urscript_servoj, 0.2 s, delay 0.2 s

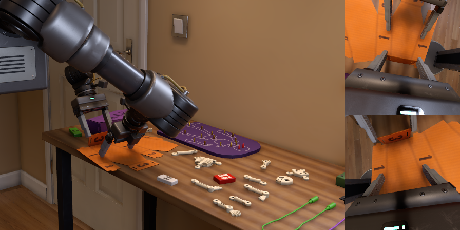R joints 51 13 -72 84 -60 -16 -135, 455 65 817, -6 60 -80, 100 10 0, 102. L joints 62 46 -88 110 -50 -9 -122, 445 159 852, 5 -53 -85, -100 -9 -1, 78. Torso joints 788. Base. Camera -294 -1142 1328, 60 75 -27, 79 -62 3
servoj([0.8846, 0.2230, -1.2584, 1.4716, -1.0486, -0.2724, -2.3549]) # right
rq_move(18) # right
servoj([1.0851, 0.7999, -1.5311, 1.9216, -0.8649, -0.1597, -2.1318]) # left
rq_move(73) # left
set_torso([0.788])
set_base([0.000, 0.000, 0.0000])

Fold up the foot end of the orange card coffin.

servoj([0.8809, 0.2467, -1.2625, 1.4731, -1.0498, -0.2698, -2.3684]) # right
rq_move(19) # right
servoj([1.0854, 0.7725, -1.5306, 1.9132, -0.8688, -0.1723, -2.1166]) # left
rq_move(82) # left
set_base([0.000, 0.000, -0.0004])
